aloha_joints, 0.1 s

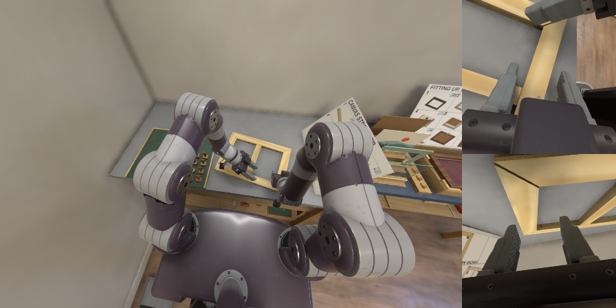R joints -10 2 60 126 12 -54 3, 373 -173 71, 71 -5 -71, 7 100 0, 55. L joints -13 28 34 103 -98 -45 26, 366 -46 71, -9 -70 -71, -100 6 6, 55. Torso joints 736. Base. Camera 12 10 740, 55 9 -83, 15 -99 0
[-0.235, 0.492, 0.598, 1.796, -1.713, -0.793, 0.447, 0.59, -0.172, 0.039, 1.045, 2.207, 0.209, -0.935, 0.045, 0.58, 0.736, 0.000, 0.000, 0.000]

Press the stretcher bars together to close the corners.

[-0.154, 0.374, 0.714, 1.877, -1.404, -0.743, 0.317, 0.59, -0.036, 0.036, 1.045, 2.204, -0.179, -0.929, -0.033, 0.58, 0.736, 0.000, 0.000, 0.000]
